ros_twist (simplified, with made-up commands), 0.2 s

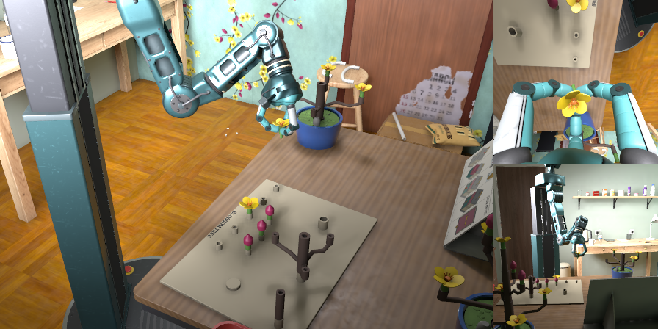R 424 -50 187, 0 0 -100, -42 91 0, 6, tips 0 -14 135, 8 5 136, -10 6 136. Base. Camera 248 -1156 824, 7 83 -55, 100 -8 0

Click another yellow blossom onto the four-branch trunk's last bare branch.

twist: {linear: {x: 0.133, y: 0.175, z: 0.048}, angular: {x: 0.00, y: 0.01, z: 0.69}}
gripper: {position: 0.000}
thumb: {thumb_x: 0.000, thumb_y: 0.000, thumb_z: 0.000}
index: {index_x: 0.000, index_y: 0.000, index_z: 0.000}
middle: {middle_x: 0.000, middle_y: 0.000, middle_z: 0.000}
cmd_vel: {linear: {x: 0.000, y: 0.000}, angular: {z: 0.00}}
